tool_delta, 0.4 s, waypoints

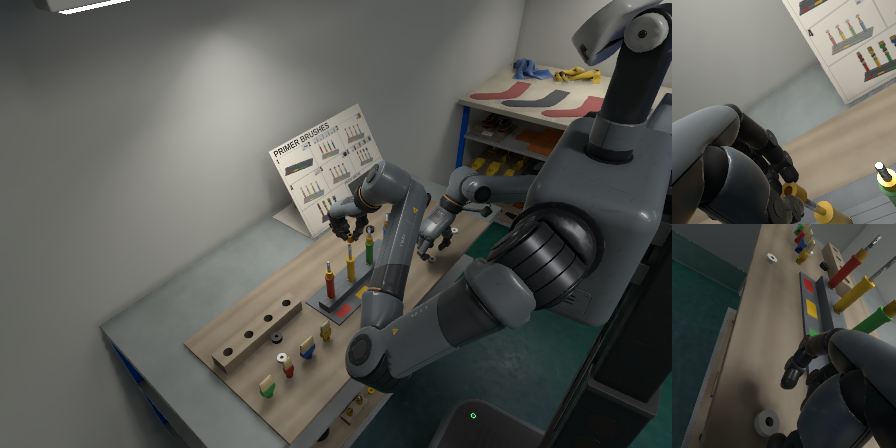R 226 835 888, -1 100 1, -87 0 -48, 24, tips 17 18 108, 26 74 109, 6 44 75, -13 40 67. L -4 675 799, 1 100 0, 85 0 -52, 8, tips 17 -33 123, 25 -60 124, 6 -55 124, -14 -43 56. Camera 875, -4 63 78, 100 6 0

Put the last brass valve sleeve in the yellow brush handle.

R500500500500500500501t500501499i500500500m500500499r500500500 L497498505501500500492t500488496i500505499m500507497r500500500
